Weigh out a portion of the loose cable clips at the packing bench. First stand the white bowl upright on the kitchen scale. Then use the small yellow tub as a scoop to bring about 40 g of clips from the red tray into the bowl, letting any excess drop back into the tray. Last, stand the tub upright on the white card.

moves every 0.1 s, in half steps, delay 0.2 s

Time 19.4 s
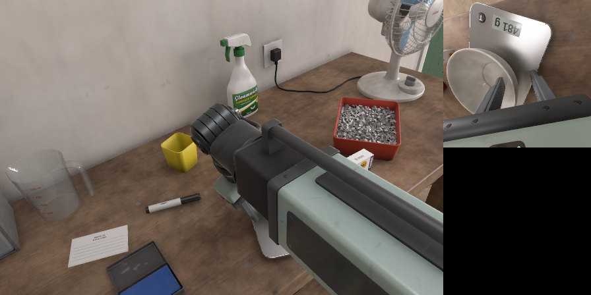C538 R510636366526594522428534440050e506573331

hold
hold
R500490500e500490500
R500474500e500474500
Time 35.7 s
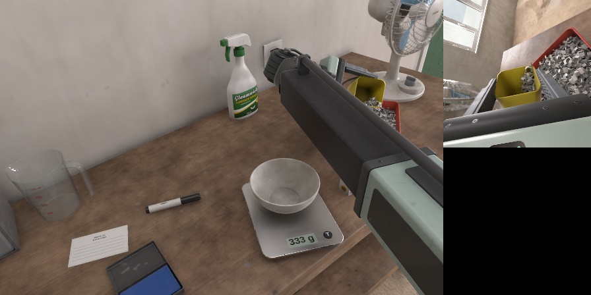C538 R587613438590542510473574438074e533585407

R500482500495492491500
R500462500491484482500
R498444501488476472500
R493436496487470468500
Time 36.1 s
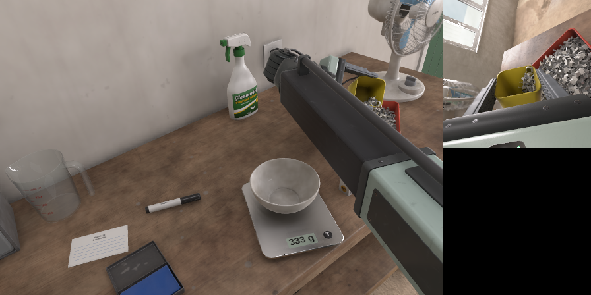C538 R587612438591540511476574437074e533585407

R462452473492474477500
R430476447497480488500
R412492435501486498500
R409498432504488501500
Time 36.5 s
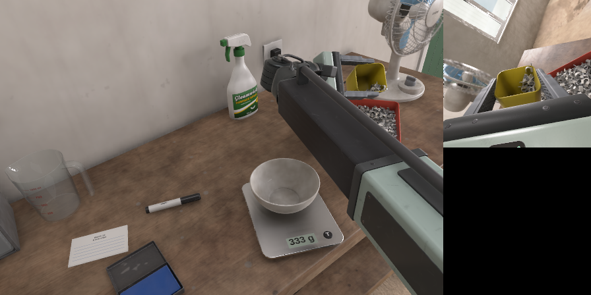C538 R584602436593524526501570429074e529585395

R409502433505488503500
R409502433503488503500
R409502432503488503500
R409502433503488503500
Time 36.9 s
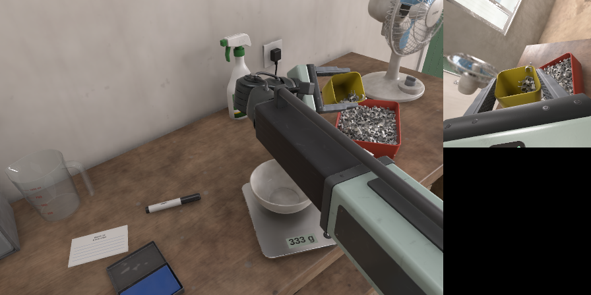C538 R563601421590523538510572432074e512585370

R409502432503488503500
R409502433503488503500
R409502433503488503500
R409502433503490503500
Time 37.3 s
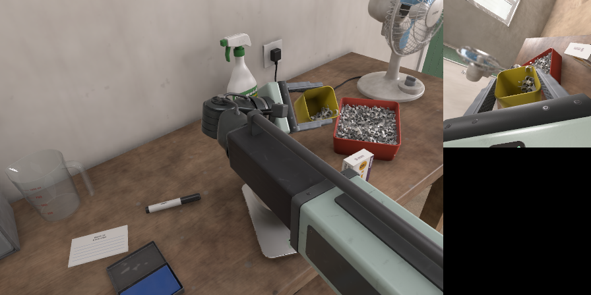C538 R544601406585523546516574434074e499585352

R409502432503488503500
R414506434506490507500
R443518451515502519500
R476530471523514533500
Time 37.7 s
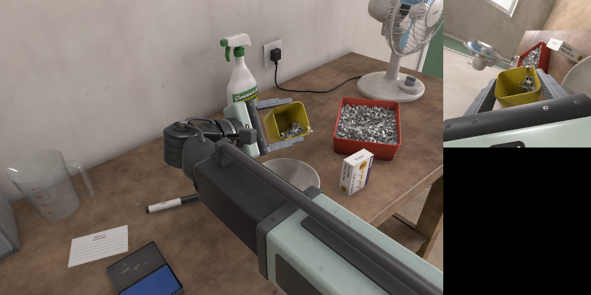C538 R526601392580524555520576438074e487585335

R498536484532520541500
R507534486537522544500
R508530485538522541500
R508524485540522539500
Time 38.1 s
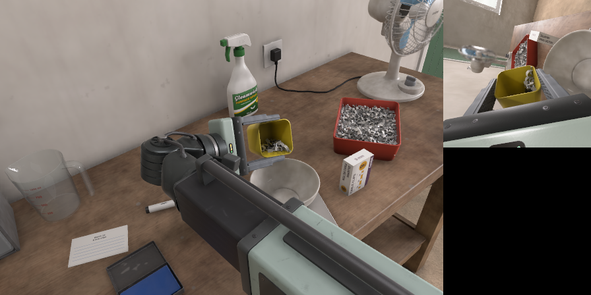C538 R521607386579532553496588453074e485585332

R508518483542522538500
R508516483543522536500
R508510483542522534500
R506506484544524534500
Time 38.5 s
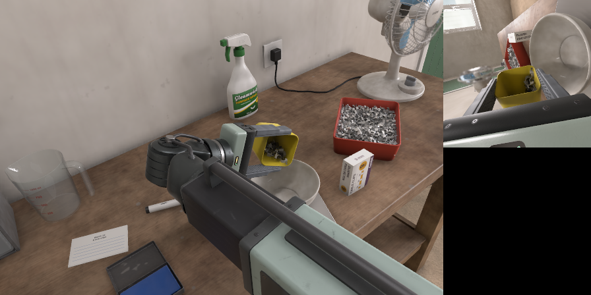C538 R522611383577538551468593480074e487585331

R504504484544524532500
R502504485544524532500
R502506485542524532500
R501506487542522532500
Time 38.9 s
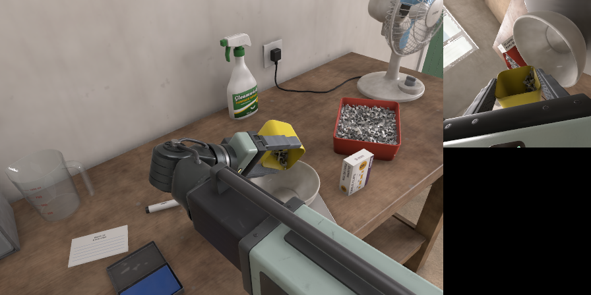C538 R524613379576540550444580520074e489585327

R499506490536520527500
R498506492529518523500
R496504495521514517500
R497502497516508512500
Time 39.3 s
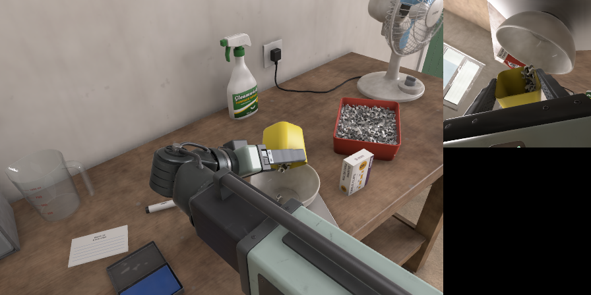C538 R524614377576542550435560547074e490585325

R499500498508504506500
hold
hold
R500498500500500500500
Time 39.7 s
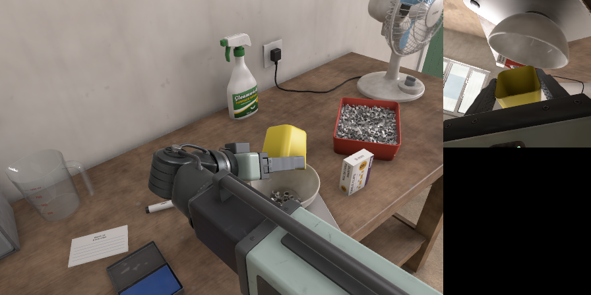C538 R523614376575543550434547559074e490585325

hold
hold
hold
R510502522503498503500
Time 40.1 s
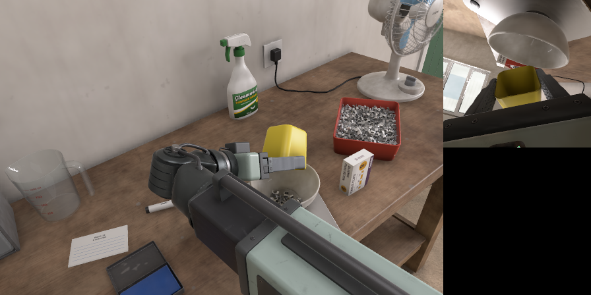C538 R523614376575543550434547559074e490585325

R521504546504496505500
R536506573506492509500
R546506593509490510500
R557508605509488512500
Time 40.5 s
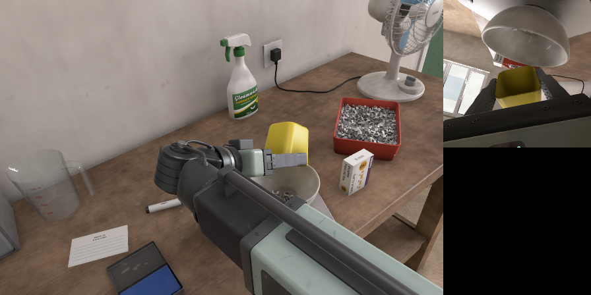C538 R526615382573544552432545558074e495585330

R565508609510486514500
R571508607510486514500
R576508606508486514500
R581510600508486514500
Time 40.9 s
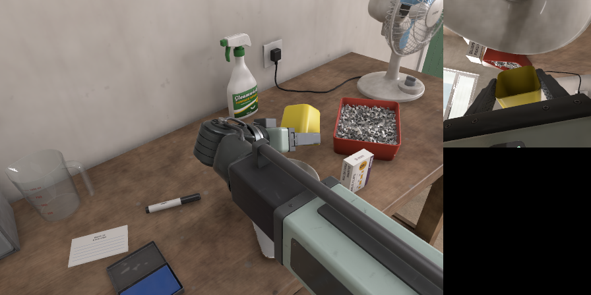C538 R537617401566546559425536556074e506585341

R586508595509486516500
R593508589509486516500
R597508583507486517500
R603510576507484519500
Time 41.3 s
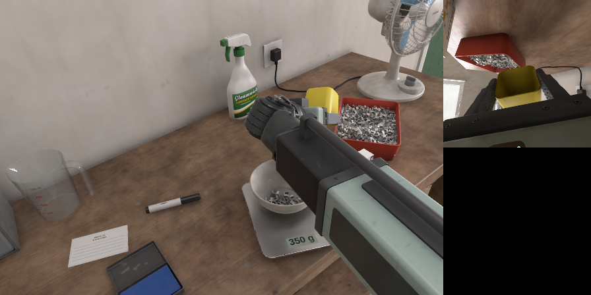C538 R556619425554550568416523550074e532585358

R605510567505486519500
R606508556505488517500
R599506546504488515500
R587506530502490514500
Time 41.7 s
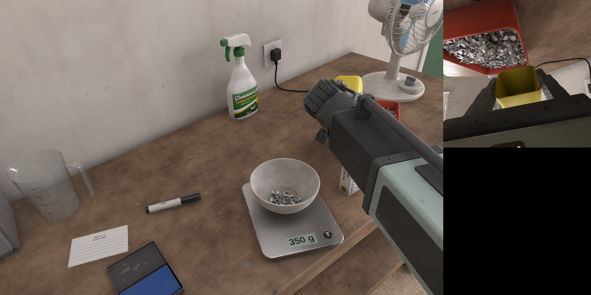C538 R577622441540554574410509542074e558585367

R571508518499492511500
R539526500488496509500
R508544483478498510500
R491546475478500510500
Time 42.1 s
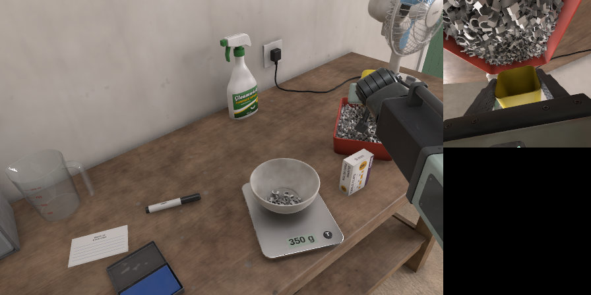C538 R594624447530557577407501535074e575585371

R489536474481500507500
R491530474483500507500
R491526475485500506500
R491524475487500506500
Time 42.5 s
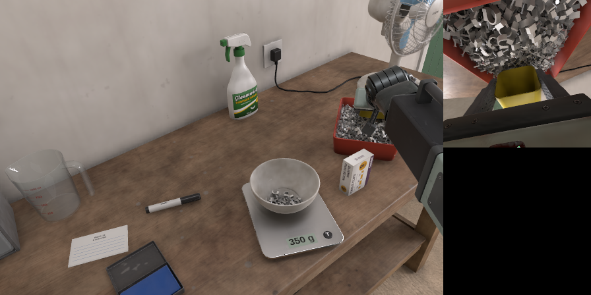C538 R592632442525569568406500535074e576585371

R490522478486500504500
R490522478486502504500
R492522479484502502500
R495522483482506495500
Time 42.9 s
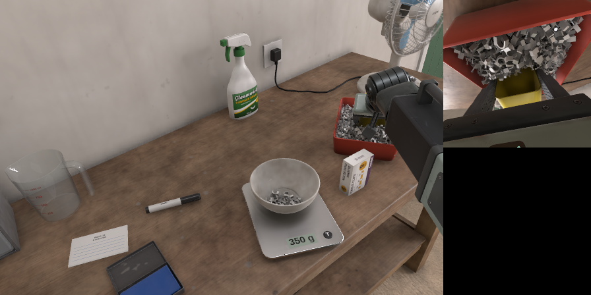C538 R591636437523576561406500535074e575585371

R498520486477510485500
R499518488468514473500
R501512489461516463500
R503500489455516456500
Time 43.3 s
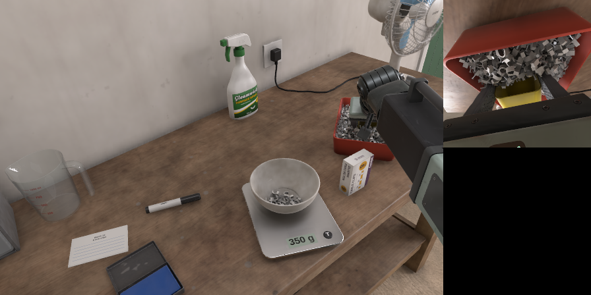C538 R590639434531580552408511538074e568585376

R506488492453514455500
R508482490451508457500
R505474488451502464500
R500468485450492468500
